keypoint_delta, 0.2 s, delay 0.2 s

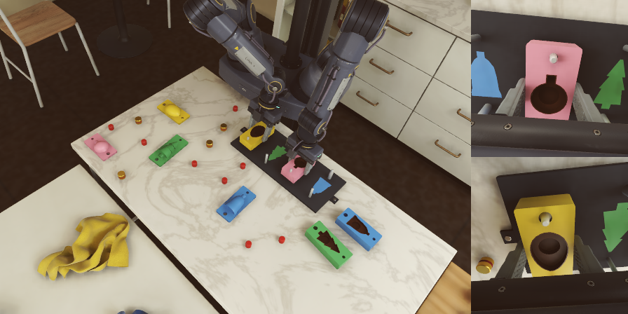R 138 1057 921, -15 98 -14, 71 0 -71, 58. L 272 1058 784, 0 100 0, -71 0 71, 58. Base. Camera 1956, 4 79 61, 100 -5 0

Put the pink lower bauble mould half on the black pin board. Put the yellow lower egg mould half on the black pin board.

R501508501490499505508499489 L501507501489500506508500490 B500500500
